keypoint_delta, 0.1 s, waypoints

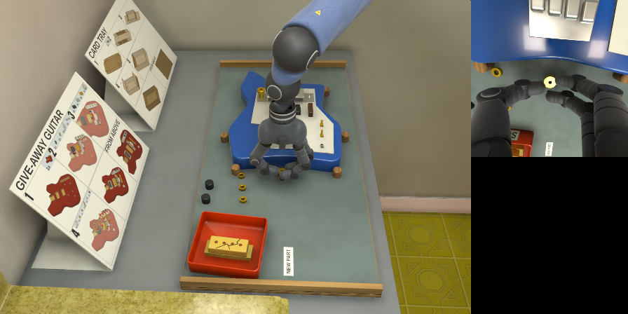R 76 875 903, 1 100 0, 100 -1 -6, 7, tips 0 -18 159, 15 18 161, -15 4 157. Base. Camera 911, -3 67 74, 100 5 0

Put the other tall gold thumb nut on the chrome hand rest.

R500491500507500500493500501t500506497i500492497m500500500 B500501500
